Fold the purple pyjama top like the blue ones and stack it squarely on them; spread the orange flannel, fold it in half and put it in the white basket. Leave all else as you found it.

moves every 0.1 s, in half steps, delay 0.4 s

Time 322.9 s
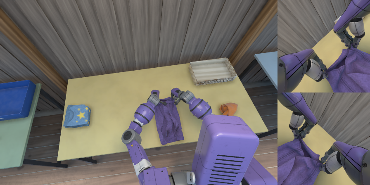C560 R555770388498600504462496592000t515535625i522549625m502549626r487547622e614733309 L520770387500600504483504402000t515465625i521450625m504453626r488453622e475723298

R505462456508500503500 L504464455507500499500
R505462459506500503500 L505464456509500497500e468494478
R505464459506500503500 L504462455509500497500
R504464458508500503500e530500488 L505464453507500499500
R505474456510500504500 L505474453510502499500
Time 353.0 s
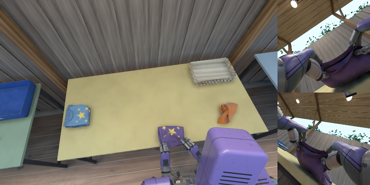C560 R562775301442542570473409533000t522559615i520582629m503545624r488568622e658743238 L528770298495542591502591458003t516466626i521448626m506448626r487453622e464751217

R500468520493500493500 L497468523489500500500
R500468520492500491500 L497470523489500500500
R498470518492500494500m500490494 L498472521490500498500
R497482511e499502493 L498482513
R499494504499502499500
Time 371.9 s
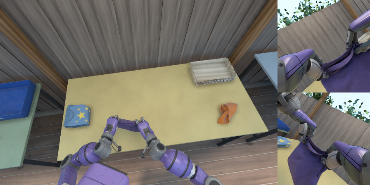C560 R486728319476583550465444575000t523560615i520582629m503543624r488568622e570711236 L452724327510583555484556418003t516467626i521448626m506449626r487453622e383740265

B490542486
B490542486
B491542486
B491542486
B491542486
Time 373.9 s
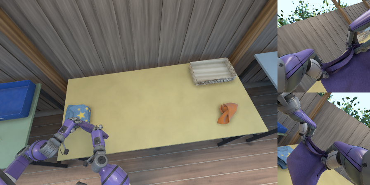C560 R420728310487583554481444581000t523561615i520582629m503543624r488568622e486711211 L389724325522583551468556423003t517467626i521448626m506449626r487453622e308740279

B492535488
B492534489
B492533489
B492532489
B493532489
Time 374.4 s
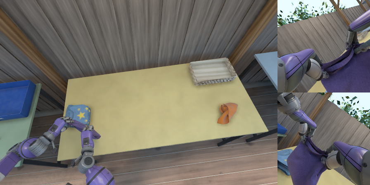C560 R406728310489583555485444581000t523561615i520582629m503543624r488568622e467711208 L375724327524583550464556425003t517467626i521448626m506449626r487453622e293740284

B493531490
B494529490
B494528490
B494527491
B494526492
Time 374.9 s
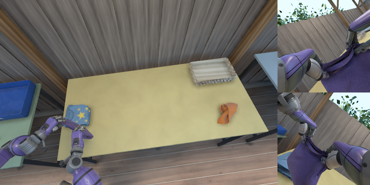C560 R393728311492583555488444582000t523561615i520582629m503543624r488568622e449711206 L363724328526583549461556427003t517467626i521448626m506449626r487453622e278740290

B494525492
B494524492
B495522492
B495521492
B495521493
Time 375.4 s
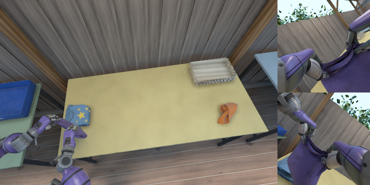C560 R382728312494583556491444582000t523561615i520582629m503543624r488568622e434711205 L352724330528583548459556428003t517467626i521448626m506449626r487453622e266740295

B495519494
B496518494
B496517494
B497515495
B497514495
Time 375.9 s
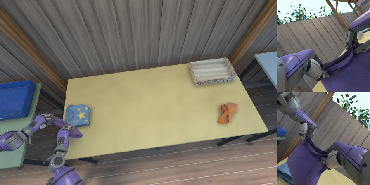C560 R373728313495583556493444583000t523561615i520582629m503543624r488568622e422711205 L344724332529583547457556429003t517467626i521448626m506449626r487453622e257740299

B497513496
B497512496
B497510497
B498509497
B498507497
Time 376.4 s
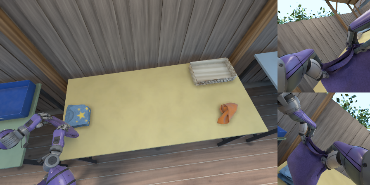C560 R367728313496583556495444583000t523561615i520582629m503543624r488568622e413711205 L338724333530583547455556430003t517467626i521448626m506449626r487453622e250740302

B499506498
B499505498
B499504499
hold
hold
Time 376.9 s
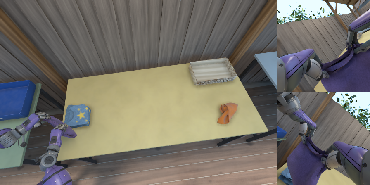C560 R363728314497583556496444583000t523561615i520582629m503543624r488568622e407711205 L335724334531583547454556431003t517467626i521448626m506449626r487453622e246740304

hold
hold
hold
hold
hold
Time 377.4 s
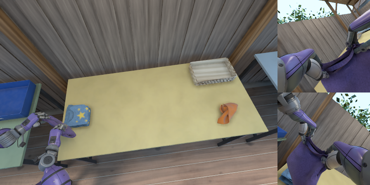C560 R362728314497583556496444583000t523561615i520582629m503543624r488568622e406711205 L334724334531583546454556431003t517467626i521448626m506449626r487453622e245740305

hold
hold
hold
hold
hold
hold
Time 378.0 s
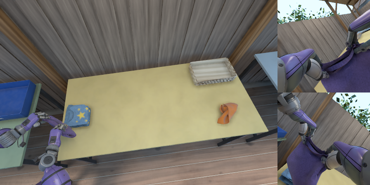C560 R362728314497583556496444583000t523561615i520582629m503543624r488568622e406711205 L334724334531583546454556431003t517467626i521448626m506449626r487453622e245740305

hold
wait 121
R501500501500502500500 L503500503
R504502507500508500500 L511502517500508500500
R507504516500514500500 L519502531500514500500
R508504520500518500500 L523502539500518500500
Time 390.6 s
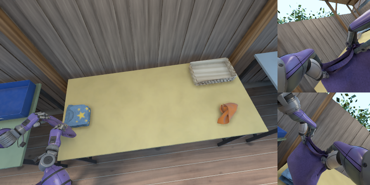C560 R362728314497583556496444583000t523561615i520582629m503543624r488568622e406711205 L334724334531583546454556431003t517467626i521448626m506449626r487453622e245740305

R510502519500518500500 L526502539501518499500
R511502517501518499500 L528504540501518499500
R510502519501518499500 L528504540501518499500
R508504520500518500500 L528502540500518500500
R507504521500518500500 L526502539499518499500
